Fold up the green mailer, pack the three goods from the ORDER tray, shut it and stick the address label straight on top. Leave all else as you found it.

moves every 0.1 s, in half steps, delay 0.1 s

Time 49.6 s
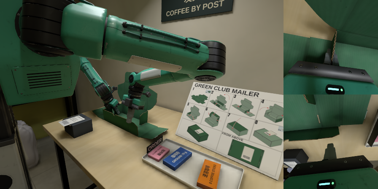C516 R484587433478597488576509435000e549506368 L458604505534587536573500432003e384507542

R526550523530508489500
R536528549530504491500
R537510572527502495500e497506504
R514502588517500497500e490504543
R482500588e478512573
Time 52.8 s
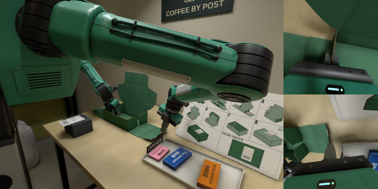C516 R526597430474593524569536437000e550509330 L458604505533587536574500432003e385507542

hold
hold
R498498500
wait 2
R498498502
hold
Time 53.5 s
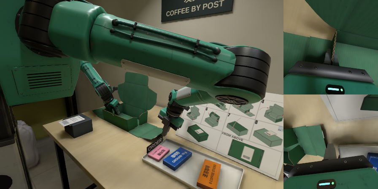C516 R527600429475594523569534437000e550510331 L458604505533587536574500432003e385507542

hold
R498500502
hold
hold
R493512505500502500500
R488524510
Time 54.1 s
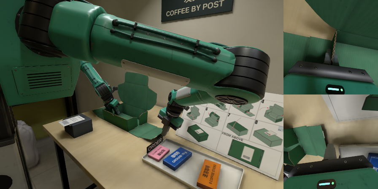C516 R527600429475594523569534437000e550510331 L458604505533587536574500432003e385507542

R480512519505502505500
R475488526511500508500
R468468531509500508500
R456460541505500507500
R446468551e504498542
